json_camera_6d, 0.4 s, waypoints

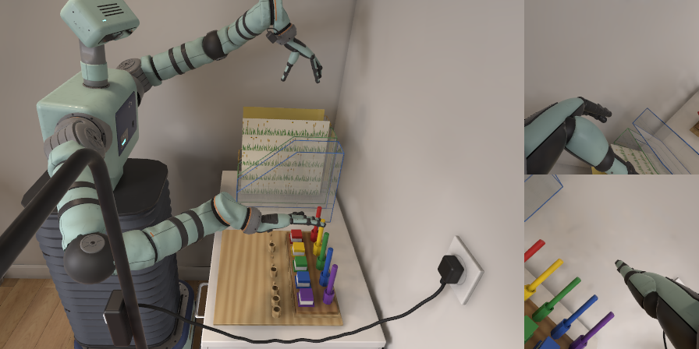R 78 166 884, 49 73 49, 87 -42 -25, 25, tips 47 87 62, 23 121 81, 4 129 85. L 112 -278 1016, -5 84 54, -100 -2 -5, 81, tips 13 10 103, 18 -89 104, 3 -90 105. Camera 799, 5 -84 -54
{"right": {"position": [0.078, 0.166, 0.884], "rotation": [-0.025, -0.544, 0.839, 0.873, -0.421, -0.247], "gripper": 0.025, "thumb": [0.047, 0.087, 0.062], "index": [0.023, 0.121, 0.081], "middle": [0.004, 0.129, 0.085]}, "left": {"position": [0.112, -0.278, 1.016], "rotation": [0.030, 0.543, -0.839, -0.998, -0.025, -0.051], "gripper": 0.081, "thumb": [0.013, 0.010, 0.103], "index": [0.018, -0.089, 0.104], "middle": [0.003, -0.090, 0.105]}}

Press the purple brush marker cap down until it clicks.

{"done": true}
